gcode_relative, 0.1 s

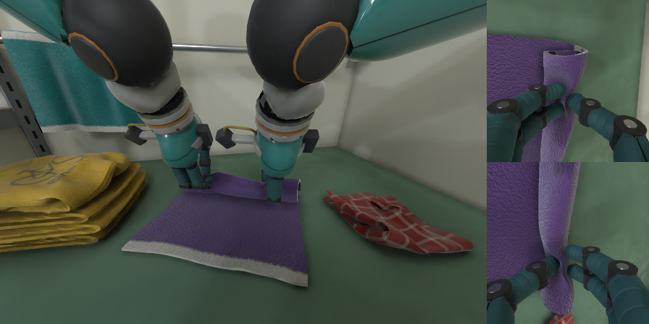R 474 -55 912, 55 -7 -83, 83 -9 56, 5, tips 0 -17 145, 12 5 148, -12 6 148. L 497 78 914, 55 -8 -83, 82 -12 55, 2, tips 0 8 145, 12 -11 146, -12 -10 146. Base. Head 0 24. Camera 201 0 1072, 91 0 -41, 0 -100 0

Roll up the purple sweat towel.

T1 G91 G1 X-3.5 Y0.6 Z-1.2 A0.2 B-2.6 C0.0 S0.0
T2 G91 G1 X-4.0 Y1.2 Z-0.8 A-0.6 B-2.4 C0.4 S0.0
